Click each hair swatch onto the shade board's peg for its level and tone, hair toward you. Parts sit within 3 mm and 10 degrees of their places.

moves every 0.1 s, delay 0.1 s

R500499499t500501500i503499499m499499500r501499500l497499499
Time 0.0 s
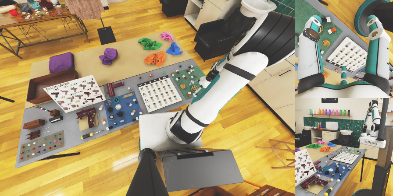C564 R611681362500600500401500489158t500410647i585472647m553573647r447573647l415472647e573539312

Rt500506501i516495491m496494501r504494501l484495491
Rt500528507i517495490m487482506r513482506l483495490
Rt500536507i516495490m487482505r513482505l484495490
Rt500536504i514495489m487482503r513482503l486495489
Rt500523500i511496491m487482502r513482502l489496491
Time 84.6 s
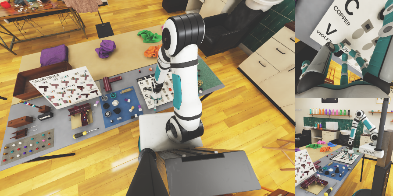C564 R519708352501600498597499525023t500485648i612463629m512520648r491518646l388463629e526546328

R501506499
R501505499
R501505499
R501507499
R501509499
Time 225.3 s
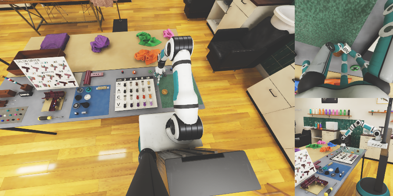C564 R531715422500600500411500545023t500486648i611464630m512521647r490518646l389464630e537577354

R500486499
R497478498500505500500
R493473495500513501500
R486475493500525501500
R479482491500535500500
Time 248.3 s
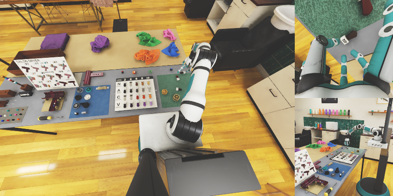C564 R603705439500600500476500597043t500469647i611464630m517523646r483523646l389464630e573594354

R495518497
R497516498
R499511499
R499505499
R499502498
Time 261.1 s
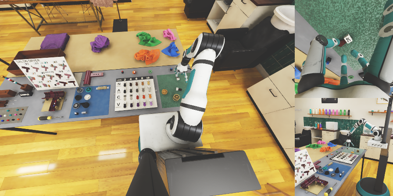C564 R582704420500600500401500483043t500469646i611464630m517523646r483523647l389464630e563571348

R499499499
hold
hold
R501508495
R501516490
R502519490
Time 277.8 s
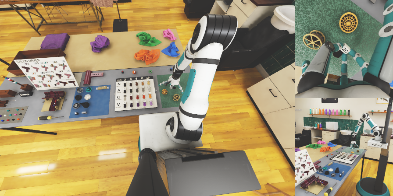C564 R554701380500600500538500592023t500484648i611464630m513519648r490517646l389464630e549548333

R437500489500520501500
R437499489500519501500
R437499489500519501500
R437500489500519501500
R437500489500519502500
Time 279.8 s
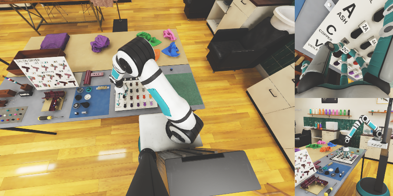C564 R444702362499600501600501501023t500484648i611464630m513519648r490517646l389464630e492559320

hold
hold
hold
R502498499
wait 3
R501507499500501501500
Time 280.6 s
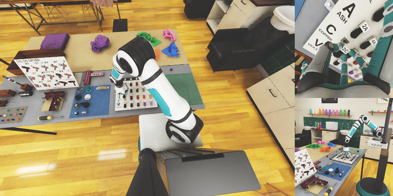C564 R444702362499600502600501501023t500484648i611464630m513519648r490517646l389464630e492558320

R501514499501502501500
R502516499
R501513499501501501500
R501510499
R501506500
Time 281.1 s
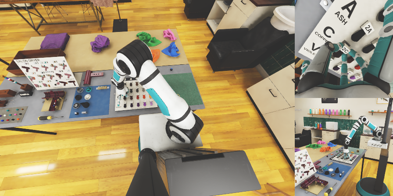C564 R444709362498600503600502499023t500484648i611464630m513519648r490517646l389464630e490562321

R501504499
R501505499
R501507499
R501509500
R501511499
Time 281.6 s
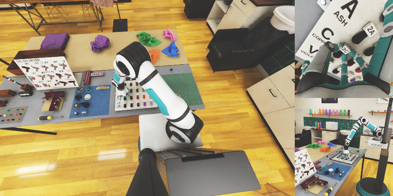C564 R444713362498600503600502499023t500484648i611464630m513519647r490517646l389464630e488565323

R501515499
R501515499
R501513500
R501507500
R501501500
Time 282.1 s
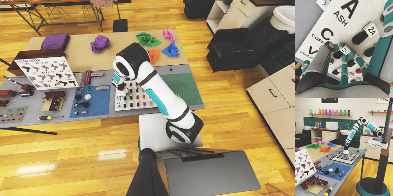C564 R443714363498600503600502498022t500485648i611464630m512519647r491518645l389464630e487566324

R501498500
R501496500
R501496500
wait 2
Rt500495497m504506500r495507499
Rt500488498m506509500
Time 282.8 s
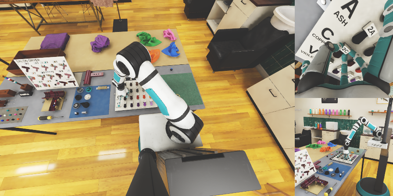C564 R444713362498600502600502499023t500485648i611464630m512519648r490518645l389464630e488565323

Rt500488498m505508499r495507499
Rt500486497m505506500r494508500
Rt500490500m501499499r497502501
Rt500495502m500497500r499499502
Rt500500503m499496500r500497502
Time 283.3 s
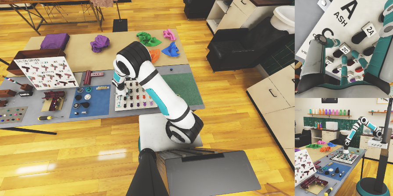C564 R444712362498600503600502499048t500469644i611464630m518527647r483527645l389464630e489564323

Rm499497500
Rt500502500
Rr500499500
hold
Rt500501500
R501498499
R501493499
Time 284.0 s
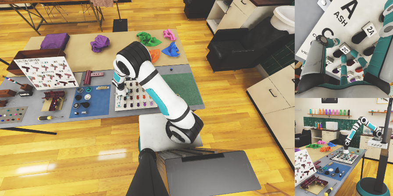C564 R444712362498600503600502499043t500469647i611464630m517523647r483523646l389464630e489564323

R502486498
R503478497
R505472495
R509465490
R514459486
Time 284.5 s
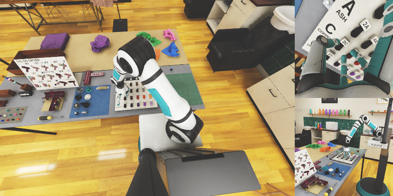C564 R446702360498600503600503499043t500470647i611464630m517523647r483523646l389464630e492558319

R520455480
R524455476
R526458472
R527462471
R525469474
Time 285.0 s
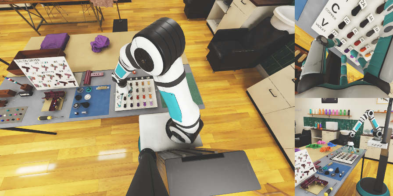C564 R457679349497600503600503498043t500470647i611464630m517523647r483523646l389464630e507539306

R522476479
R515485486
R508492492
R504496496
hold
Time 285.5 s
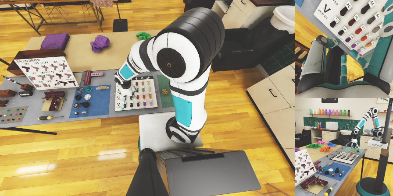C564 R465670341497600503600503499043t500470647i611464630m517523647r483523646l389464630e518531295

hold
hold
hold
hold
hold
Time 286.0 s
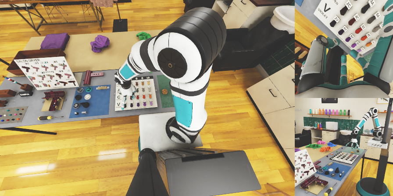C564 R465670340498600503600502499043t500470647i611464630m517523647r483523646l389464630e519531295

hold
hold
hold
hold
hold
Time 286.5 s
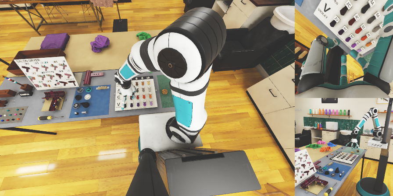C564 R465670340498600503600502499043t500470647i611464630m517523647r483523646l389464630e519531295

done
